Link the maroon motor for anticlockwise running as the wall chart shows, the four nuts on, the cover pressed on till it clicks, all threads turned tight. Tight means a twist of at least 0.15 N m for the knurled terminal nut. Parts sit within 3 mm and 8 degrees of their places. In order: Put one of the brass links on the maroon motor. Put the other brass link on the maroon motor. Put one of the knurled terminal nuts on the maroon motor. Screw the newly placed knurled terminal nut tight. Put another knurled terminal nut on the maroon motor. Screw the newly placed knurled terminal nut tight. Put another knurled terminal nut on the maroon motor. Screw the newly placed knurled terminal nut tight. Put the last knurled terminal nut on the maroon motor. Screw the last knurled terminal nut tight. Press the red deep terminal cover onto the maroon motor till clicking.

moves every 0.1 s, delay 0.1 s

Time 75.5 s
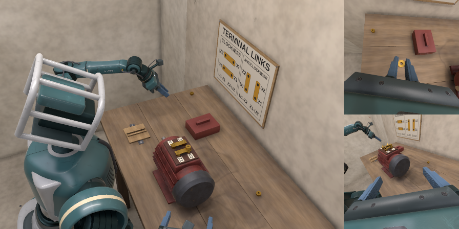C540 R511713384521534592598492481110e448739304 L494728553563578506509500400018e386699552

L506451455499513500500e517486502
L505454452499514500500
L505459448499514500500
L506466444500514500500
L506474440500514499500
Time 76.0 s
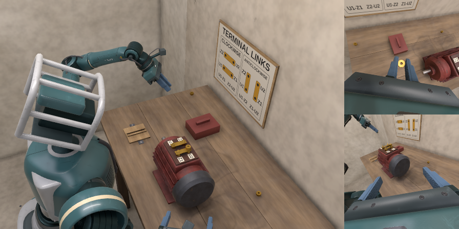C540 R511713384521534592598492481110e448739304 L497705528562578491485500401018e397692553

L506481436499514499500
L506490434499514500500e532484496
L506496433500514500500e534483494
L506499434500513500500e536484492
L505502434499513500500
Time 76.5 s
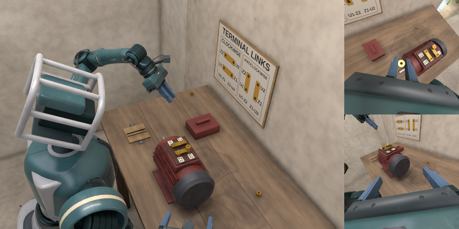C540 R511713384521534592598492481110e448739304 L500698491558578475459501409018e415683551

L505510435499513500500
L505518438499513500500
L504525444500513500500
L503529452500512500500
L503526465500509499500e523504490
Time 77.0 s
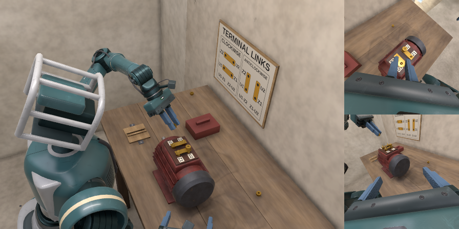C540 R511713384521534592598492481110e448739304 L501706463550578463441500420018e435682544

L502519477499506499500
L501509488
L500503496
hold
hold
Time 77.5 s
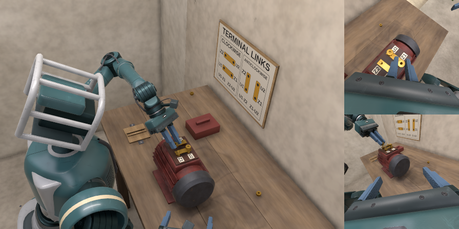C540 R511713384521534592598492481110e448739304 L502713454548577459435500424018e439683542

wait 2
L501501500
L503502499
L504503498
L504502497
L504502497
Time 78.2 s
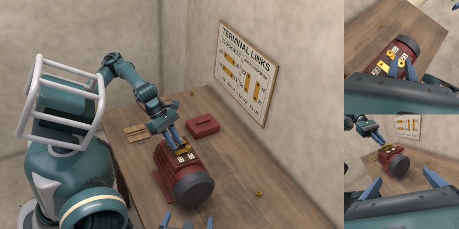C540 R511713384521534592598492481110e448739304 L503714453548577459435500424018e440683542

L504503498
L503505499
L501506499
L500506499
L500506500
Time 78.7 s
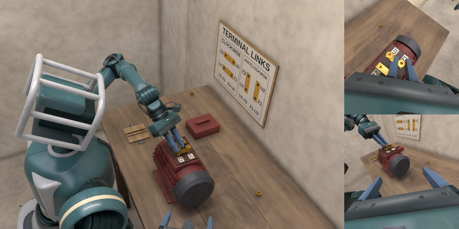C540 R511713384521534592598492481110e448739304 L504717452548577459435500424018e442684541

L500506500
L500506500
L500506501
L500508501501500501500
L500500500501500501500
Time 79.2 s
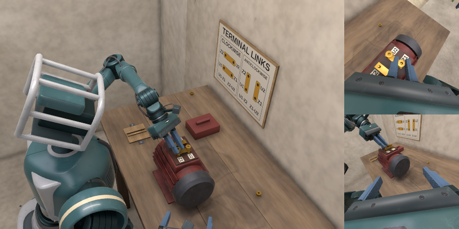C540 R511713384521534592598492481110e448739304 L504718452549576458435500424018e442685541

hold
hold
hold
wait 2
L500500501500500501511
hold
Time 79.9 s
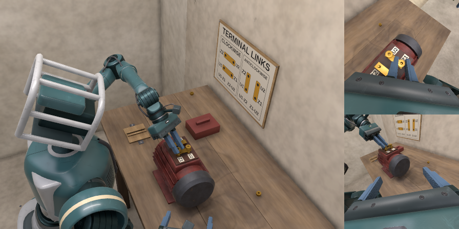C540 R511713384521534592598492481110e448739304 L504718452548577459435500424024e442685541

hold
hold
L500500500503497504500
L500500500508491511500
L500500500511483517500
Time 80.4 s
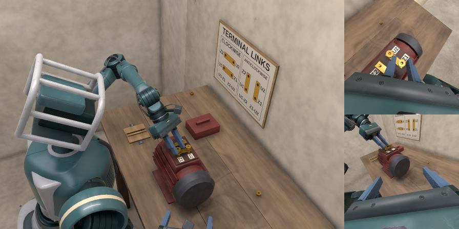C540 R511713384521534592598492481110e448739304 L504718453545582465439499420029e445682538

L499501501511474521500
L498501502509465523500
L498501502507456523500e522471461
L498501502503451524500
L497501501499449524500
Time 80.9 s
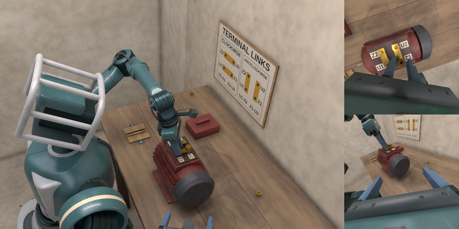C540 R511713384521534592598492481110e448739304 L504718454517599500503499400029e457668520

L497501501496449519500
L499500500496449509500
L500500500498448502500e495487495
L500500500500448500500
L500500500500449500500
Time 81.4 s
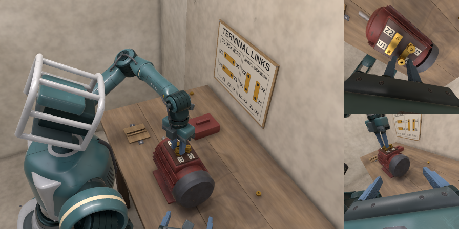C540 R511713384521534592598493481110e448739304 L503718454499600500582501443029e458663514

L500500500499449500500
L500500500499449500500
L500499499500449500500
L500499499500458501484
L501500500500477500500
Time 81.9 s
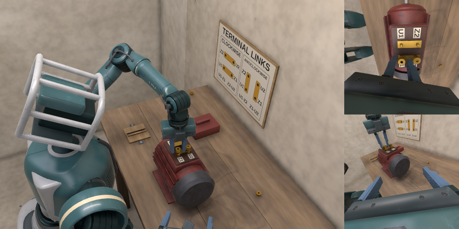C540 R511713384521534592598492481110e448739304 L503718454499600501596501527023e455656511

hold
hold
L500500501500512500500
L500501501500535500492
L500501501500553500500
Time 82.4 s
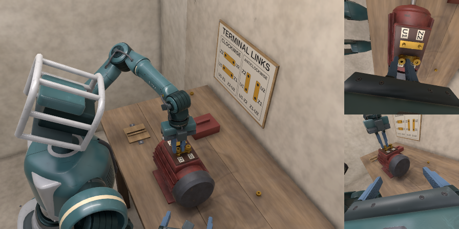C540 R511713384521534592598492481110e448739304 L503718454499600500600501502019e456658512

L500501501500560500500
L500501501501562499500
L501501500501562499500
L500501500501562500500
L500501500500562500504e506513503
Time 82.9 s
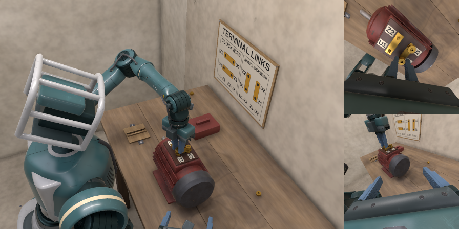C540 R511713384521534592598492481110e448739304 L503718454499600501546501411018e460666515

L500502500500561500500
L500502500500561500500
L500502500500562500500
L500502500500562500500
L500502500500562500500
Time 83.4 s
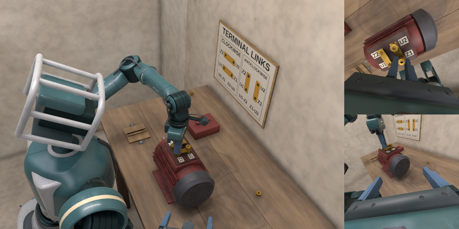C540 R511713384521534592598492481110e448739304 L503718454499600500450500414018e463673517

L500502500500562500500
L500502500500562500500
L500502500500561500500
L500502500500561500500e501503500
L500502500500562499500e499497500
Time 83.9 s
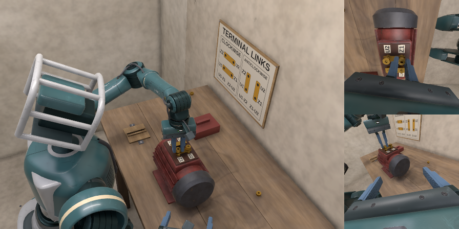C540 R511713384521534592598492481110e448739304 L503718454499600500400499507018e465679517

L500502500500562499500
L500502500500562500500e500500500
L500502500500562500500e499498500
L500502500500562500500
L500502500500561500500e500500500
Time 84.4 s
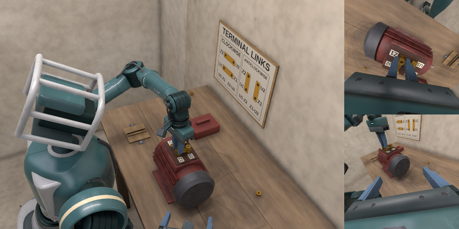C540 R511713384521534592598492481110e448739304 L503718454499600500463500593018e465679517

L500502500500561500500e499497500
L500502500500562499500
L500502500500562500500
L500502500500551500511
L500502500500527500500
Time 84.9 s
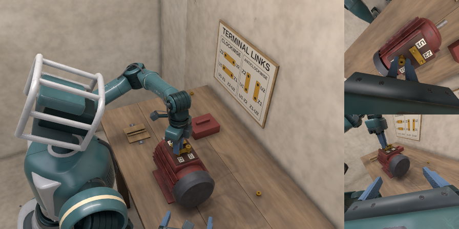C540 R511713384521534592598492481110e448739304 L503718454499600500562501578022e465681517

L499501500500508500500
hold
L500500500500489500500
L501500500500466500500
L500500500500447500500e496488500
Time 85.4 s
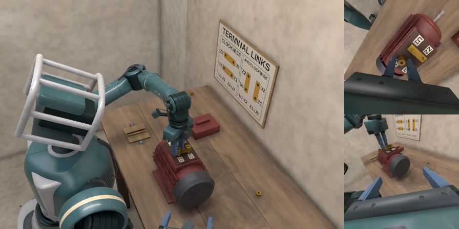C540 R511713384521534592598492481110e448739304 L503719454499600500551500586029e465681517

L500500500500439500500
L500499500500438500500
L500500499500438500500
L500500500500438500500e495487499
L500500500499439500500
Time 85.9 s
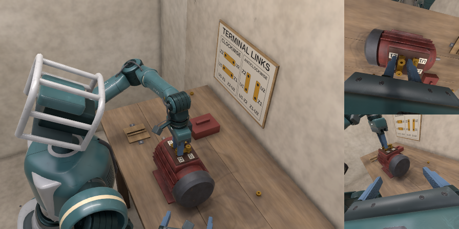C540 R511713384521534592598492481110e448739304 L503719454500600501446499584029e463674517

L500499500499439500500
L500499500500438501500e494485498
L500499500500438501500
L500500500500438500500
L500500500499439500500
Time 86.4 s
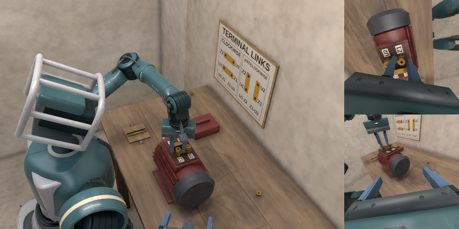C540 R511713384521534592598492481110e448739304 L503719454499600500401499488029e460667516

L500500500499439500500e493484496
L501499500500439500500
L501499499500438500500
L500500500500438500500
L500500500500438500500e491482492
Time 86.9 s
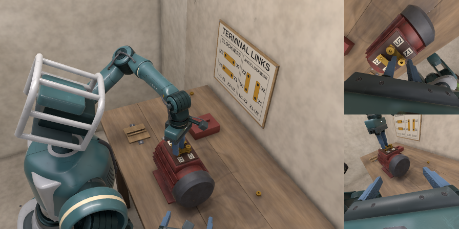C540 R511713384521534592598493481110e448739304 L503719454499600500467500406029e456659513

L500499500499439500500
L500499500499439500500
L500500500499439500500e490482488
L500500500500439501500
L500499499500439501500
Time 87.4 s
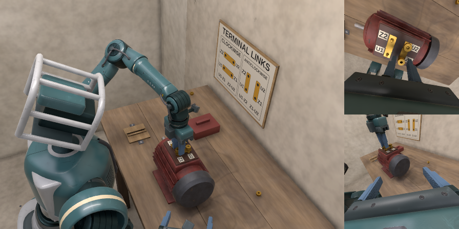C540 R511713384521534592598492481110e448739304 L503719454499600500570501429029e452650507

L501499500499438500500
L500499500499439500500e489481482
L500499500499439500500
L500500500500450500500
L500500500500473500500
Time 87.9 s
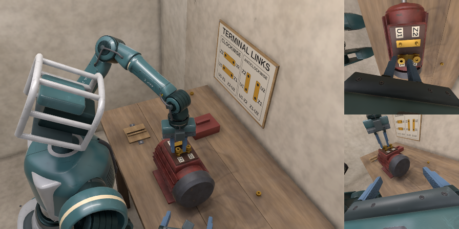C540 R511713384521534592598492481110e448739304 L503719454500600500596500527029e446641498

L500500500
hold
hold
L500500500500500500484
hold
hold
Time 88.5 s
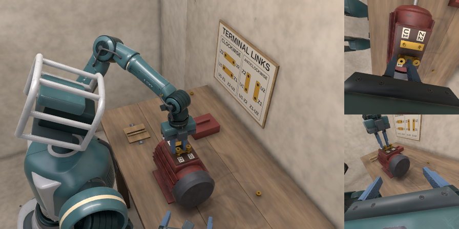C540 R511713384521534592598492481110e448739304 L503719454499600500594501534019e446640498

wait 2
L501500500500500500492
L501500500500511500500
L501500500500535500500
L501500500501554500500
L501501501501561499500
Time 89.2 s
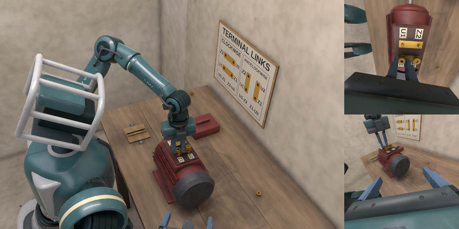C540 R511713384521534592598492481110e448739304 L503719454499600500600501502018e448644502

L501501501500562499500
L501501501500562499500
L501501500500562499500
L501501500500562499504e509516511
L501501500500562499500
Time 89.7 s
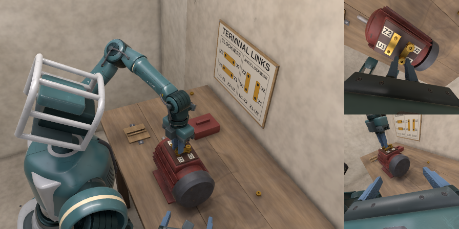C540 R511713384521534592598492481110e448739304 L503718454499600500546500411018e453653510

L501502500501562499500
L501502500501562499500
L501502500500562500500
L501502500500562500500
L501502499500562500500e507515505
